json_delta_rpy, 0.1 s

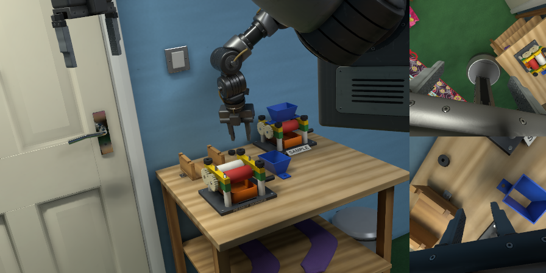R 568 -358 126, 7 -27 -96, -96 -28 0, 44. L 555 226 518, 0 0 -100, 0 -100 0, 110. Base. Camera -55 778 611, 53 -78 -34, -84 -52 -12

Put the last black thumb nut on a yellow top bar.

{"right": {"position": {"x": 10.2, "y": -10.9, "z": -5.6}, "rotation": {"roll": -1.0, "pitch": -0.4, "yaw": 3.9}, "grip": 0.41}}
